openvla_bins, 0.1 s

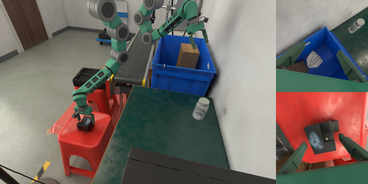R -386 213 1116, -4 78 63, -98 -17 15, 104. L 422 -323 1005, 41 88 23, -84 46 -29, 104. Base. Camera 1440, 4 -78 -62

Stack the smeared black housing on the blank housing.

129 116 118 128 128 128 255 128 128 128 128 128 128 255 128 128 128
